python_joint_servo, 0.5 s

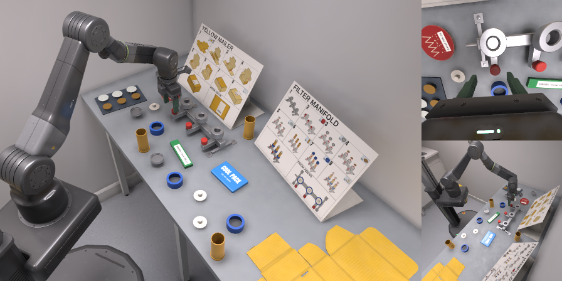R joints 5 58 63 0 59 24, 673 -125 87, 0 0 -100, -50 -87 0, 68. Torso joints 490. Base. Camera -348 -769 1087, 64 29 -71, 41 -91 0
arm.servo_j([0.095, 1.011, 1.103, -0.003, 1.026, 0.427])
arm.gripper.move(0.068)
torso.move(0.490)
base.move(0.000, 0.000, 0.000)

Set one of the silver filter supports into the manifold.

arm.servo_j([-0.073, 0.954, 1.247, -0.003, 0.941, 0.594])
